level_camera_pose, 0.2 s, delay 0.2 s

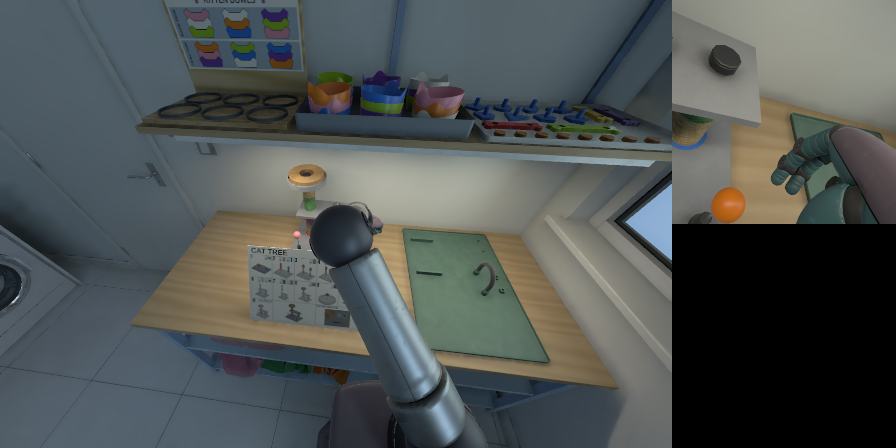R 125 662 630, 1 100 2, 62 -2 79, 36, tips 15 21 124, 24 72 125, 6 72 125, -10 40 66, -22 39 59. Base. Camera 864, 0 69 73, 100 0 0
R531666407501600502562498579036t500500500i500500500m500500500r500500500l500500500 B500500500

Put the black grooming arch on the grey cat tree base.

R565667401501600501580498560036t501500499m501500500
